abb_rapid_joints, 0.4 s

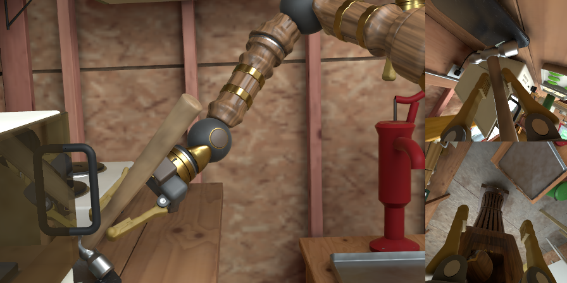R joints 125 11 85 97 123 88 -96, 365 24 289, 0 0 -100, 0 -100 0, 100. L joints 113 4 -49 113 65 19 62, 285 676 106, -15 87 -47, -59 -46 -66, 22. Torso joints 448. Camera -507 859 337, 90 -41 -15, -42 -91 -4
T_ROB_R: MoveAbsJ [125.0,10.6,84.8,97.0,123.4,87.9,-95.8], vmax, fine, tool0;
T_ROB_R: g_MoveTo 100.0;
T_ROB_L: MoveAbsJ [112.9,4.2,-49.3,113.3,64.8,18.9,62.3], vmax, fine, tool0;
T_ROB_L: g_MoveTo 22.1;
Set_torso [447.7];

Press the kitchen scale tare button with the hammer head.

T_ROB_R: MoveAbsJ [125.0,10.3,84.8,96.7,123.4,88.0,-95.9], vmax, fine, tool0;
T_ROB_L: MoveAbsJ [111.1,4.5,-48.8,112.4,65.6,19.1,62.8], vmax, fine, tool0;
T_ROB_L: g_MoveTo 0.1;
